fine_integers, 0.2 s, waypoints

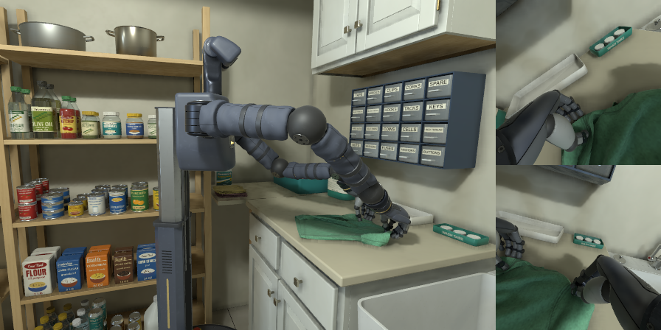R 676 -123 946, 5 42 -90, 97 19 14, 0, tips 15 41 125, 21 49 125, 2 50 127, -13 47 122, -28 49 109. L 657 65 923, 5 -12 -99, -93 -37 0, 28, tips 15 -25 124, 21 -68 125, 4 -69 125, -12 -69 121, -28 -71 109. Base. Camera 288 -1078 1286, -9 99 -13, 100 10 1
67553,-12287,94647,-17792,-22352,-5434,0,1473,4143,12527,2126,4936,12536,241,4962,12675,-1272,4734,12181,-2769,4887,10891,65676,6477,92287,25378,-17228,1630,2830,1495,-2514,12405,2108,-6830,12529,398,-6858,12509,-1226,-6927,12133,-2753,-7072,10921,0,0,0

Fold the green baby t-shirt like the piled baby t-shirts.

67561,-12296,94644,-17834,-22392,-5371,0,1632,5917,11883,2022,4177,12278,466,4297,12349,-1272,4727,12181,-2767,4882,10891,65687,6426,91904,25356,-17214,1646,2820,1492,-2525,12405,2105,-6819,12528,399,-6762,12492,-1265,-6866,12168,-2785,-7055,10944,-4,-1,-1
